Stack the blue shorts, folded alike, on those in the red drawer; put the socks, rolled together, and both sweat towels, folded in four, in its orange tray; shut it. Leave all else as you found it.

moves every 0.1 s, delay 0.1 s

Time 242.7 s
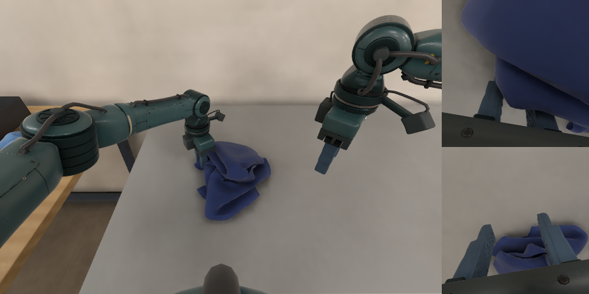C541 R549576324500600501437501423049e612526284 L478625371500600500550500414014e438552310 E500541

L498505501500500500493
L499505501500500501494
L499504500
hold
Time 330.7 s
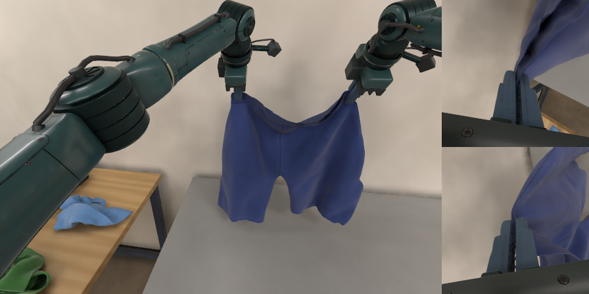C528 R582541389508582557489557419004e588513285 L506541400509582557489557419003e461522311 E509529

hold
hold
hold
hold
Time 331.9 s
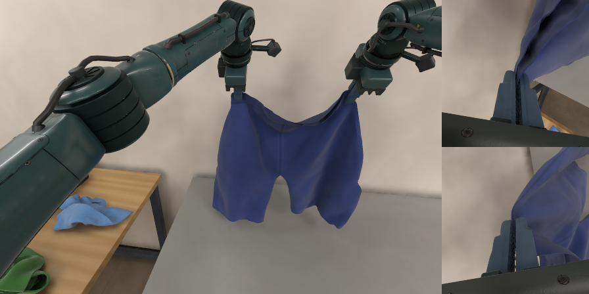C528 R582541389508582557488558419004e587513285 L506542400509582557489557419003e461522311 E509529

hold
hold
hold
hold
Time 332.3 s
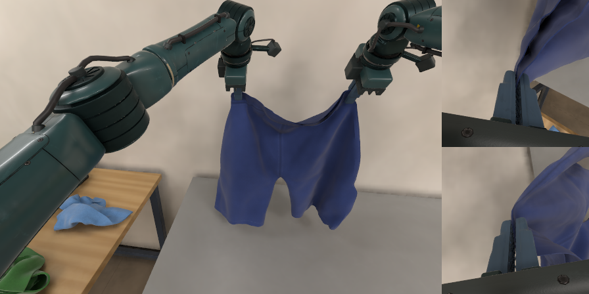C528 R582541389508582557488558419004e587513285 L506542400509582557489557419003e461522311 E509529

hold
hold
hold
hold
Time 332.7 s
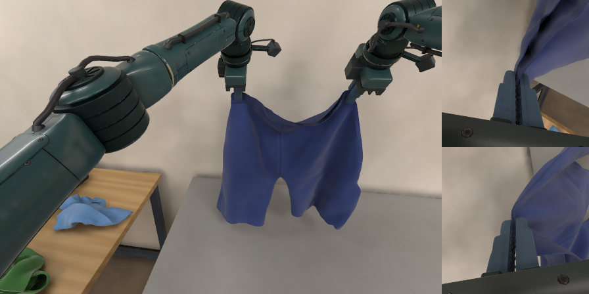C528 R582541389508582557488558419004e587513285 L506542400509582557489557419003e461522311 E509529

hold
hold
hold
hold
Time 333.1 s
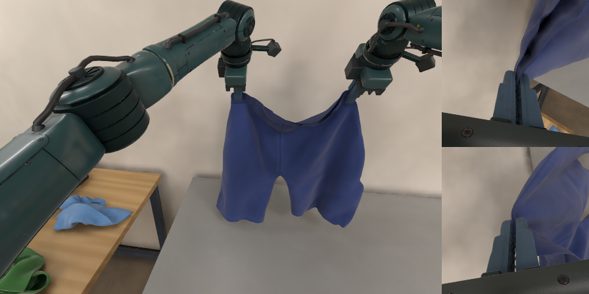C528 R582541389508582557488558419004e587513285 L506542400509582557489557419003e461522311 E509529

hold
hold
hold
hold
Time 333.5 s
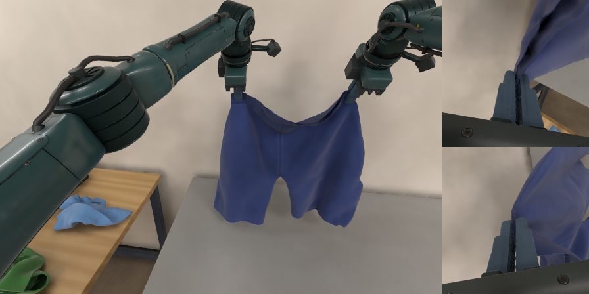C528 R582541389508582557488558419004e587513285 L506542400509582557489557419003e461522311 E509529

hold
hold
hold
hold
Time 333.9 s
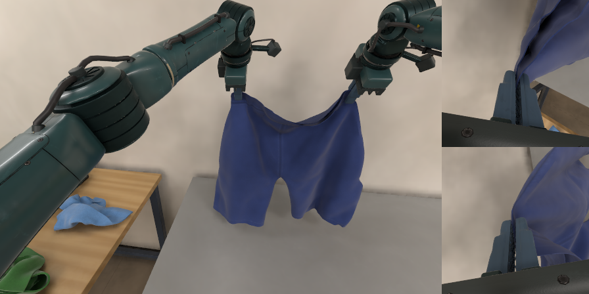C528 R582541389508582557488558419004e587513285 L506542400509582557489557419003e461522311 E509529

hold
hold
R504499505503500499500 L498498505503500500500
R507497510506500499500 L496497511506500499500
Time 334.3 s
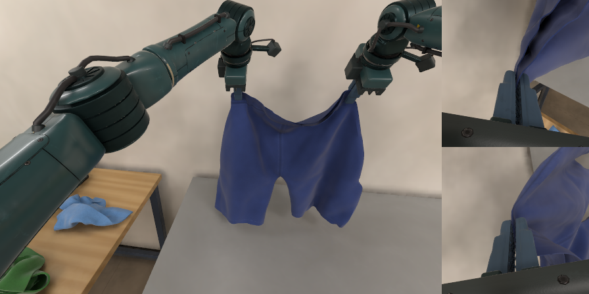C528 R582541389508581557489558419004e587513286 L506541400509582557489558419003e461522311 E509529

R509497512507500499500 L495497513507500499500
R508497512508500499500 L495497513508500499500
R508497511508500499500 L496497514508500499500
R508497511507500499500 L496497514507500499500
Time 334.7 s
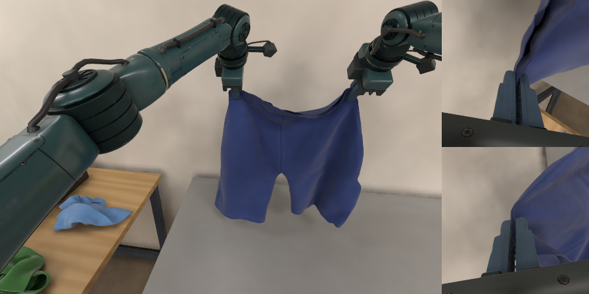C528 R586540395510574566489567426004e589515285 L504540406510575566490567426003e457524313 E509529

R509496511507500499500 L496496513508500499500
R507496510507500499500 L496496512508500499500
R504497506505500499500 L497498507
R502499502 L499499502
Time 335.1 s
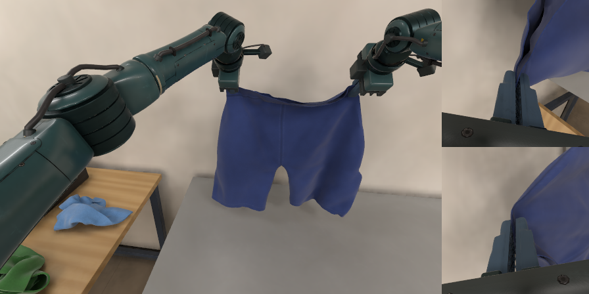C528 R589539399511568573490574433004e590516286 L502539412511567573490574433003e455525314 E509529

hold
hold
hold
hold
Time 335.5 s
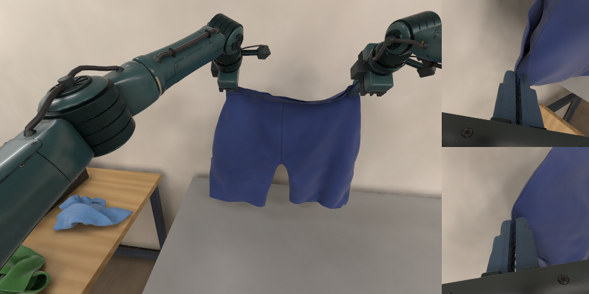C528 R589539400511567574490574434004e590516286 L502539412511567573490574433003e455525314 E509529

R499500500 L499499500
hold
L499499500
hold
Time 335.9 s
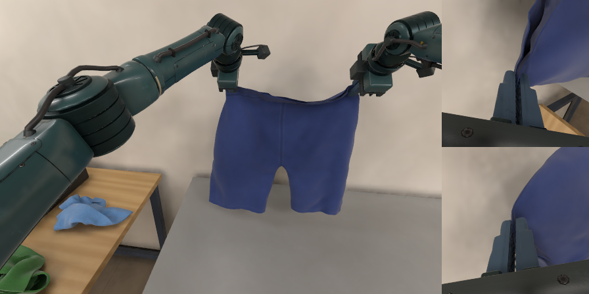C528 R589539400511567573490574434004e590516286 L502539412511567573490574433003e455525314 E509529

hold
hold
hold
hold
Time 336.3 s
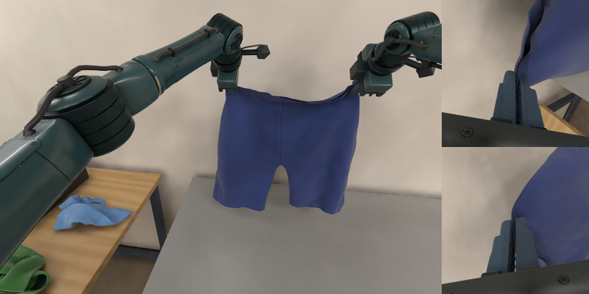C528 R589539400511567573490574434004e590516286 L502539412511567573490574433003e455525314 E509529

hold
hold
hold
hold
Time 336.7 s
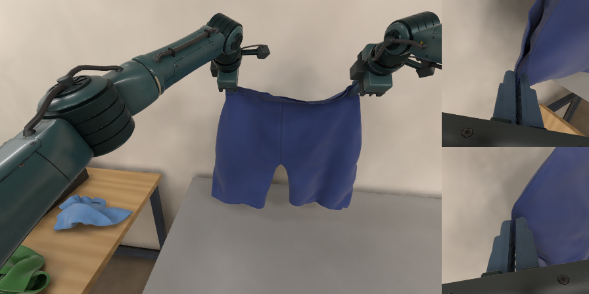C528 R589539400511567573490574434004e590516286 L502539412511567573490574433003e455525314 E509529

hold
hold
hold
hold
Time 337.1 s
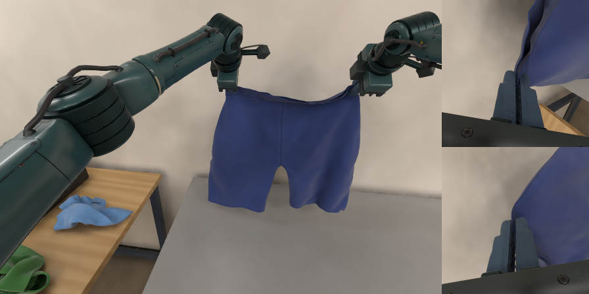C528 R589539400511567573490574434004e590516286 L502539412511567573490574433003e455525314 E509529

hold
hold
hold
hold
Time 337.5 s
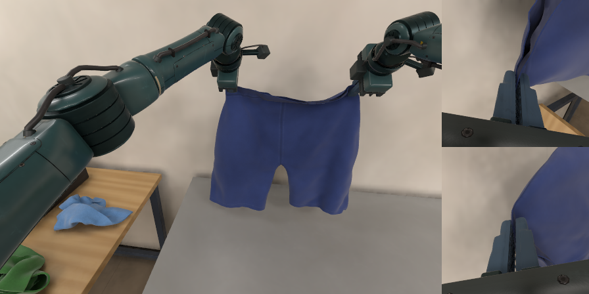C528 R589539400511567573490574434004e590516286 L502539412511567573490574433003e455525314 E509529

hold
hold
hold
hold
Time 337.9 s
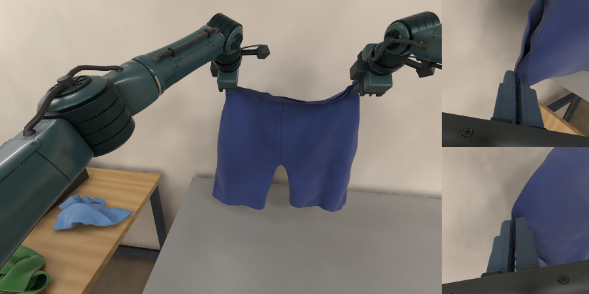C528 R589539400511567573490574434004e590516286 L502539412511567573490574433003e455525314 E509529

hold
hold
hold
hold
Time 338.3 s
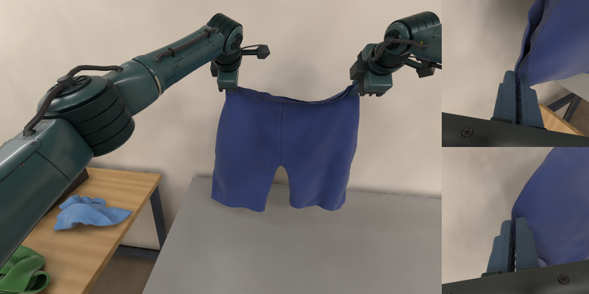C528 R589539400511567573490574434004e590516286 L502539412511567573490574433003e455525314 E509529

hold
hold
hold
hold
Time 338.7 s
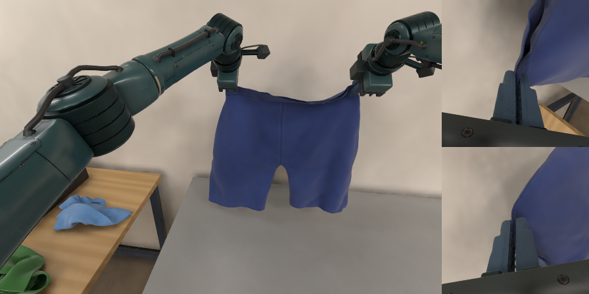C528 R589539400511567573490574434004e590516286 L502539412511567573490574433003e455525314 E509529

hold
hold
hold
hold
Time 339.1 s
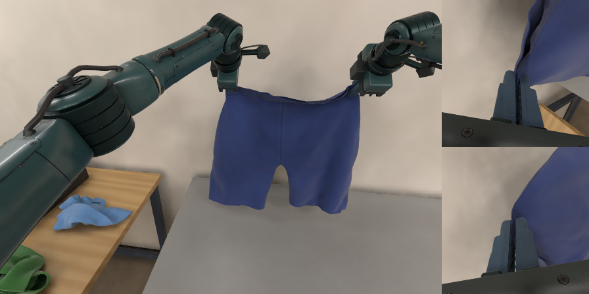C528 R589539400511567573490574434004e590516286 L502539412511567573490574433003e455525314 E509529

hold
hold
hold
hold
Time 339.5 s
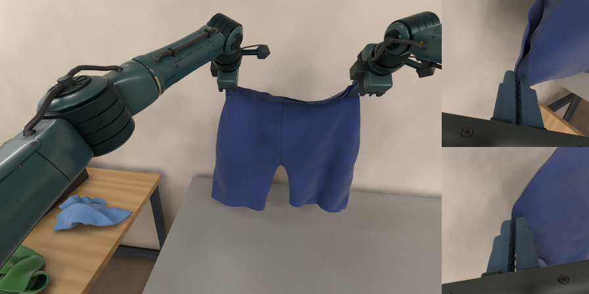C528 R589539400511567573490574434004e590516286 L502539412511567573490574433003e455525314 E509529

hold
R501514495498500500500 L498513496500499500500
R502527490496500501500 L496527491499499500500
R501531487495500501500 L495531489498500501500e474511506
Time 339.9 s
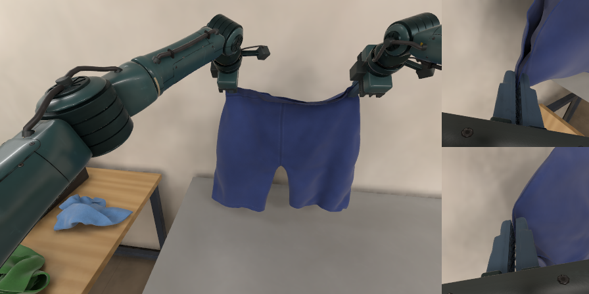C528 R589543398510569572490573432004e593517285 L502543411510567573491574433003e449528315 E509529

R500529486495500501500 L496528487498500501500e478508504
R499527483496500501500e513499490 L497526484498500500500e478509503
R498525480497500500500 L497525481498500500500
R497524478497500500500 L496525479498500500500
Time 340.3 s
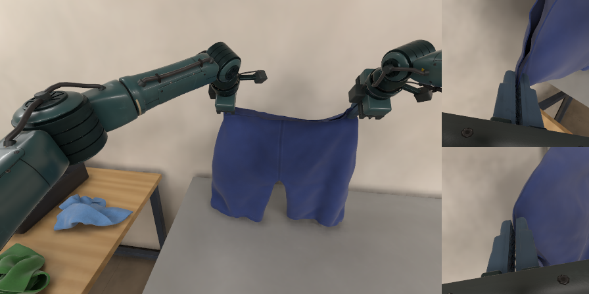C528 R589556392510573567489568427004e599517280 L500556404509570571491572431003e439532316 E509529

R497523477496500500500 L496523477498500500500
R497522476496500501500 L496522476
R496522475497500501500 L496523475498500501500
R496521475497500500500 L495522475
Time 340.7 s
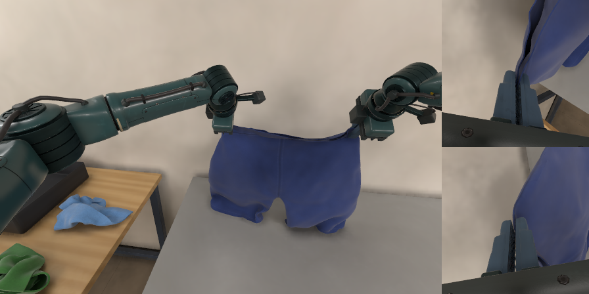C528 R588566381509577564489564424004e606518274 L499566394509571570490570430003e430536316 E509529

R497522474496500500500 L495521474498500500500
R497522474496500501500 L495522474498500500500
R496522475497500501500e514510489 L496522475498500501500e487505498
R496522476497500500500e513512490 L497522476498500501500e489504498
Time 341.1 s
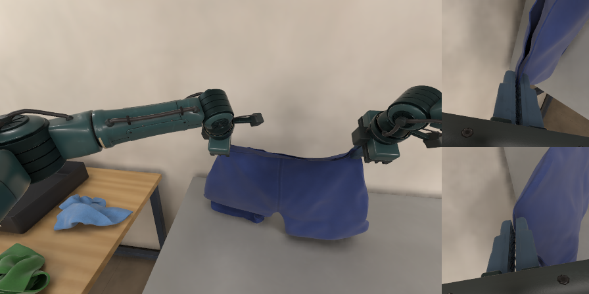C528 R586576370508580560488560421004e612520269 L497576383509573568490568428003e423539315 E509529

R497524476497500500500e511510491 L497522477498500500500
R497523477497500500500e509506491 L496523477498500500500
R497523476497500501500e510510491 L496523477
R496523476497500501500e511515491 L496523477499500500500
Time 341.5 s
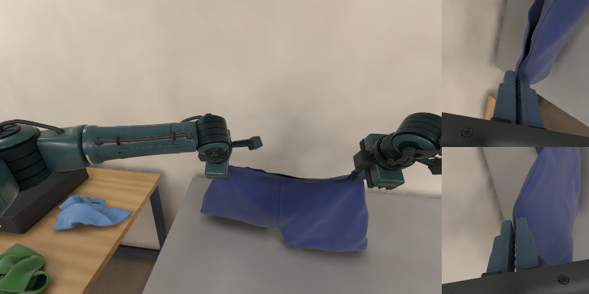C528 R584587359508582557488557419004e617524264 L495587372509575566490567426003e419543315 E509529

R497523477497500500500 L496523477498500501500
R497522477497500500500 L496523476
R497523477 L496523477499500500500
R496523477498500500500 L496523477498500500500
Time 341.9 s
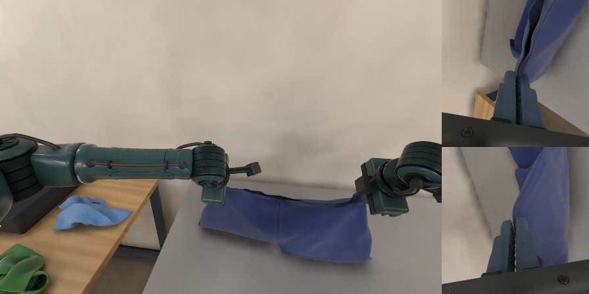C528 R583597349508584553488554417004e620529261 L494597362509576565490565425003e416548314 E509529

R496523476497500500500e508515491 L496523476
R497523477497500501500e507517492 L496523477499500501500
R498523477497500501500 L496523477498500501500
R497522477497500500500 L496522477
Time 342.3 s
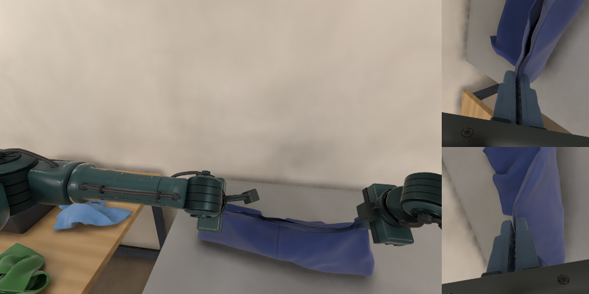C528 R581607339507586550487551415004e624535257 L492607351508577563489564424003e414553313 E509529

R496523476497500500500 L496524476498500500500
R496523477498500500500 L497523477
R497524476497500500500e505517492 L497523477499500500500
R497524476497500501500 L496523476498500501500
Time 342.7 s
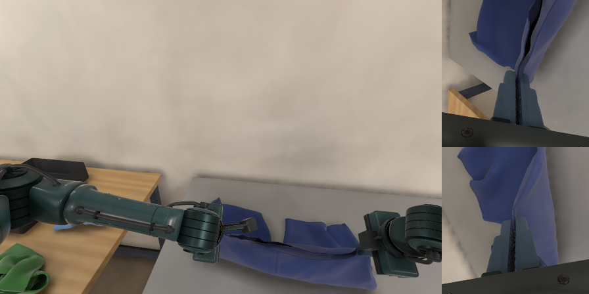C528 R580619327507589546487546412004e626541254 L491619340509578562489562422003e414560312 E509529

R497522477498500501500 L497523476
R497522477498500500500 L497523477499500500500e502512498
R496523477497500500500 L496523477499500500500
R497523477497500500500e502514493 L496523477498500500500
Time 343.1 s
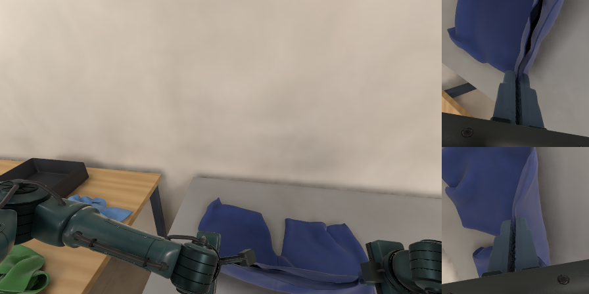C528 R578628318506590543487544411004e627546251 L489628331508579560489561421003e415566310 E509529

R497523476497500500500e503516491 L496523477498500500500
R497523477498500501500 L496523477
R496523477498500501500 L497523477499500501500
R496524476497500500500 L497523476498500501500
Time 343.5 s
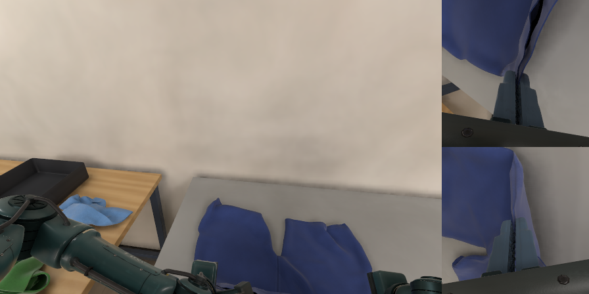C528 R577639308505591540487540409004e628552248 L488639320508581559489559420003e416574308 E509529

R497523477497500500500e500514495 L496523477498500500500
R497522477e500515493 L496523477498500500500
R497522476498500500500 L496523476
R496522476 L497522476498500500500
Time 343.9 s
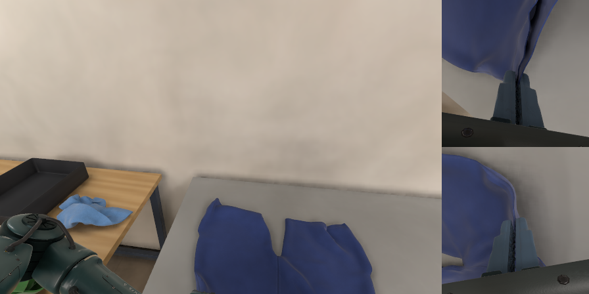C528 R576649297505593537487537408004e628558246 L486649310508582557488557419003e417582305 E509529

R496523477498500501500 L497522476
R496523476e499516492 L496523476498500500500e506516492
R497521477499500500500e499518489 L496521478e506514493
R499512486499500500500e499511492 L498512486
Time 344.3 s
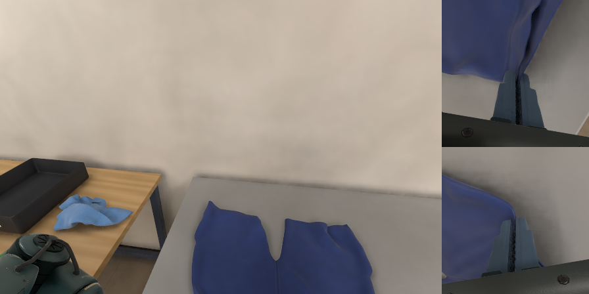C528 R574659286505594535487535407004e627565243 L485659299508583555489555418003e419589301 E509529

R500503496 L499504495499500501500
hold
hold
R500500500
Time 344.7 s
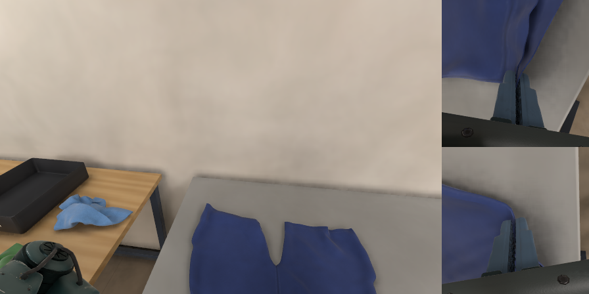C528 R574661284505594534487534407004e627565242 L485661297507584554488555417003e420589301 E509529

E492510
E476534
E457561
E447575
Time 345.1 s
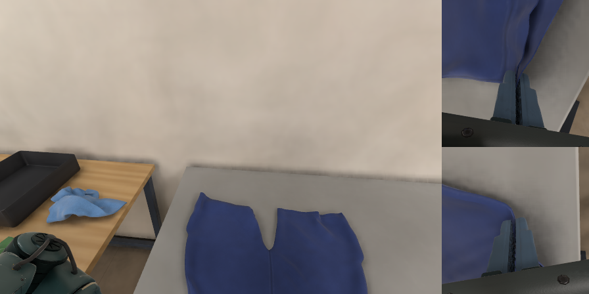C535 R569658291502594534495534406004e625563254 L479658296502584555495555416003e413587295 E504535

E453566
hold
hold
hold
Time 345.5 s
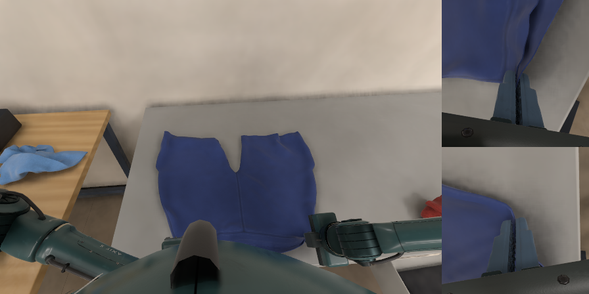C548 R557653304496594534510534407004e620558276 L468653295494584554509555417003e404582283 E495548

hold
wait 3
L499498499500500499521
L499497498
hold
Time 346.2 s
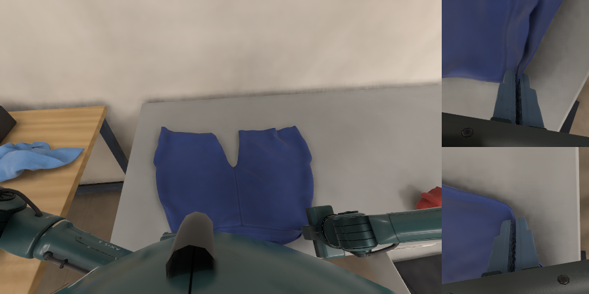C548 R557653305496594534510534407004e619558277 L467653294494584554510555417010e403581282 E494549

hold
hold
hold
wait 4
R496490500499494498500 L497498499499500500500
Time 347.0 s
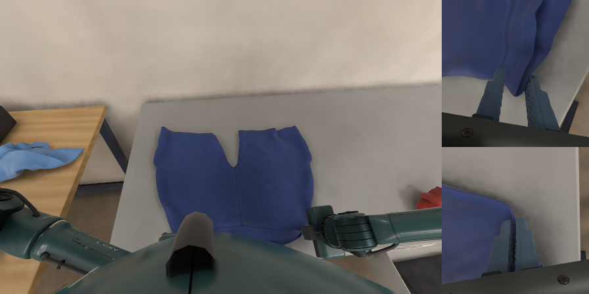C548 R557653305496594534510534407004e619558277 L467652294494584554510555417024e403581282 E494549

R492479501498488495500 L494495497
R490476502498486494500 L492493496499500500500
R489479502498485495500 L491493496498500500500
R488481501498485495500 L491493498497500500500
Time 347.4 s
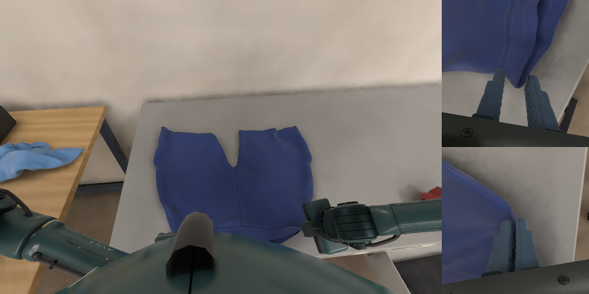C548 R553645305497595531529531409004e619554279 L465650293494585553510553416024e399579281 E494549

R487481501498486495500 L491492498497499499500
R487482501499486495500 L490492499496498498500
R486483501499485496500 L489492500495497498500
R485484501499485496500 L489490500494496498500
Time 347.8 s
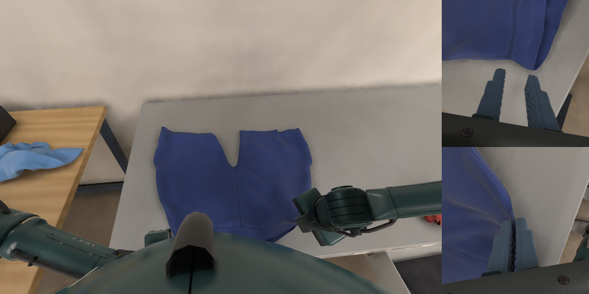C548 R548637305497596528550526418004e616551284 L460647292495588548513548413024e393575279 E494549

R485485501499486496500e489492517 L489489501494496498500
R484485500499486496500 L489490501494496498500
R483486499499485496500 L488490501495496498500
R483488500499485496500 L488490501495496497500
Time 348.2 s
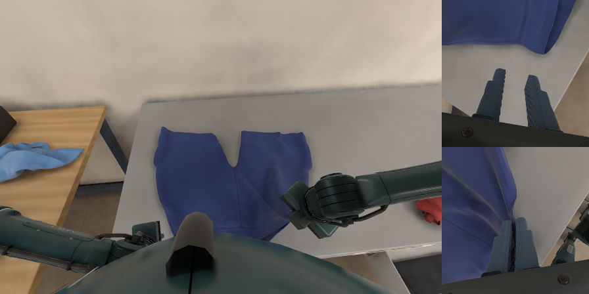C548 R541630306497597526569521431004e611549292 L455642292495592539520540410024e387569277 E494549

R484489500499486496500 L489490502494496497500
R484491500499486496500 L489491502494496498500
R484493499500485496500 L490491502495496499500
R484494499500485496500 L491492502495496499500
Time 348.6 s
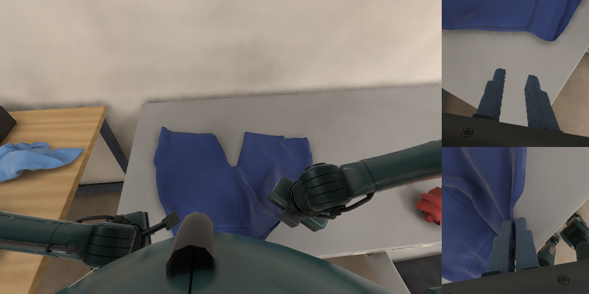C548 R533625306497597524584515448004e604547299 L450638293496595531527531409024e381563274 E494549

R485494499500485496500 L491493502495496499500e492487497
R485494500500485496500 L490493502496497499500
R485495499501485497500 L491493502496497499500
R485496499501485497500 L491493502495496499500
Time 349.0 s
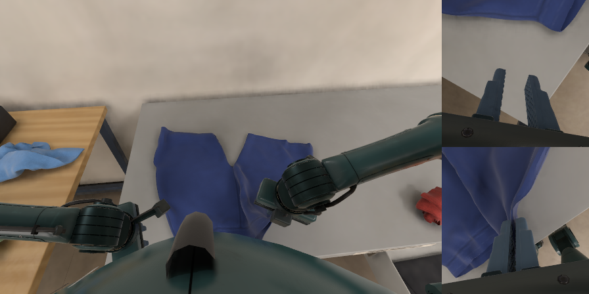C548 R526623305498597524595510469004e596545305 L446634294497597524532524408024e377557271 E494549

R485496499500485496500e479493513 L491494502495496499500
R484496499500486496500e480492513 L491494502496497499500
R485496499500486497500e480493510 L492494502496497499500
R485497499500485497500 L493494502495496499500
